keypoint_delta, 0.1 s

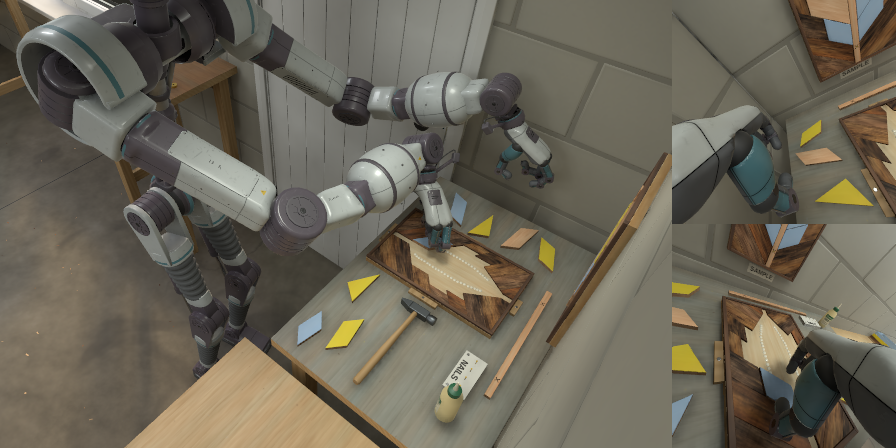R 291 1003 894, 1 100 -5, 20 -5 -98, 28, tips 24 25 134, 25 91 135, 9 54 92. L 517 875 995, 0 100 1, -90 0 44, 28, tips 24 -25 133, 25 -92 135, 8 -55 93. Base. Camera 1897, 2 73 69, 100 -3 0

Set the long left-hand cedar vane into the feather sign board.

R485488467495501504501501496t500500500i500500500m500500501 L513534487500500506503500493t500500500i500501500m501500500 B500500500
